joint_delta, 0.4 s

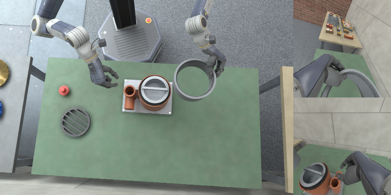R joints 49 56 -61 105 42 -74 69, 574 -154 306, 23 56 -80, 93 -36 2, 6, tips 15 31 125, 15 62 125, 6 44 75, -10 40 66, -22 39 60. L joints 43 64 -70 89 17 -78 138, 671 260 293, 76 -32 -56, -22 -94 24, 3, tips 16 -36 124, 21 -53 125, 6 -56 125, -12 -57 120, -28 -51 109. Torso joints 588. Base. Camera 874 -92 1308, -19 4 -98, 28 96 -1

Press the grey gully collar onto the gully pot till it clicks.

R456527500487532486487500t500500500i500501500m500500499r500500500l500500500 L417514501502536520480497t509456473i499524487m499514492r501506497l501501499 B500500500
